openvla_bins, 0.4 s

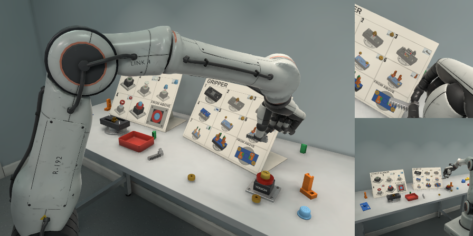R 277 61 799, -13 81 57, 74 -31 60, 0, tips 23 52 155, 26 77 157, 9 64 89, -14 61 79, -31 59 72. Base. Camera 521, -1 -93 -37

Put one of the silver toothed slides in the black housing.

128 128 128 128 128 128 0 128 128 128 128 128 128 128 128 128 128 128 128 128 128 128 135 181 128
